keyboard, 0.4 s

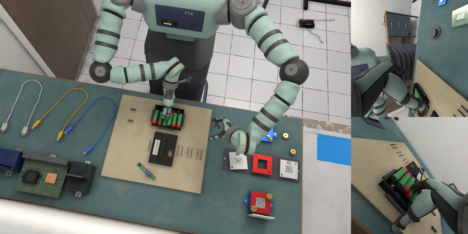R -10 1167 503, -10 100 -3, -18 -4 -98, 81, tips 13 -11 103, 18 93 103, 1 90 105. L 177 1102 381, -67 74 6, -17 -7 -98, 50, tips 12 3 105, 12 -82 105, 6 -37 62. Base. Camera 1200, 2 93 37, 100 -2 0

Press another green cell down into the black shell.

R> d14 r24 s5 index 0 2 0 middle 1 0 1
